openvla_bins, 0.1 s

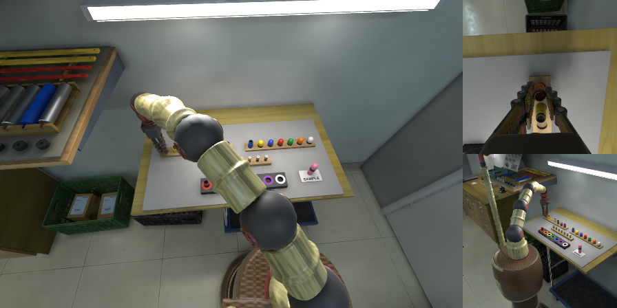R -332 -35 969, -1 55 83, -8 -83 55, 22. Camera 859, 1 -55 -84

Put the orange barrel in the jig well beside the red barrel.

136 126 115 128 128 128 1
